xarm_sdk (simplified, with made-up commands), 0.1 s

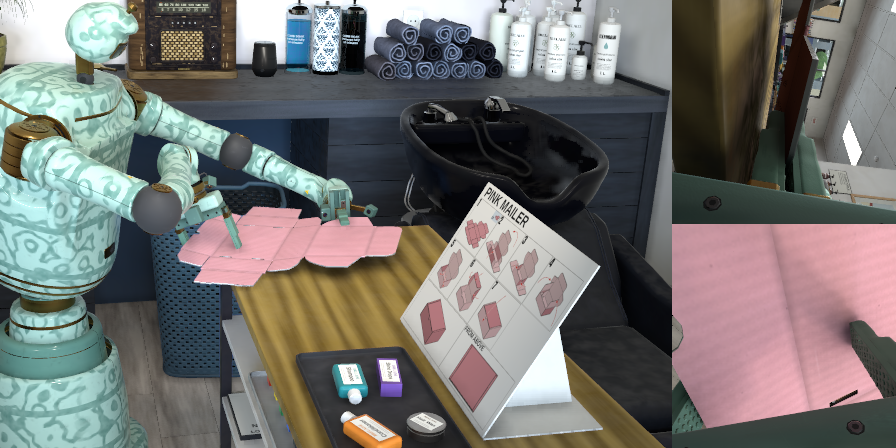R 422 -46 -4, 40 1 -92, 92 2 40, 97. L 683 113 27, 29 -96 -1, -8 -4 100, 2. Base. Camera 996 -1985 741, -15 94 -32, 98 17 4
right.set_servo_cartesian([422.4, -45.5, -4.5, 156.5, 0.0, 91.4])
right.set_gripper_position(749)
left.set_servo_cartesian([682.9, 113.2, 27.4, 90.7, -5.2, 16.7])
left.set_gripper_position(18)
base.move(0.0, 0.0, 0.0)

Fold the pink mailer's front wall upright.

right.set_servo_cartesian([423.9, -46.0, -2.2, 167.8, 0.6, 91.4])
right.set_gripper_position(722)
left.set_servo_cartesian([681.0, 113.3, 37.0, 92.1, -13.6, 13.0])
left.set_gripper_position(0)
base.move(0.1, -0.1, 0.0)
